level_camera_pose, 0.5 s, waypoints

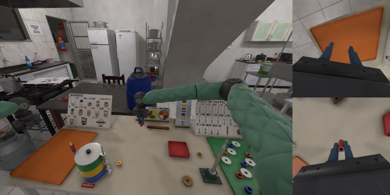R -35 549 654, 0 100 0, 93 0 -37, 18. L -706 528 523, 0 100 -1, 59 0 81, 48. Base. Camera 709, 0 46 89, 100 0 0
R491637413500600500593500463018 L323632381500600499559500581048 B500500500

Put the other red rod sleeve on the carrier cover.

R465616376500600499600500497000
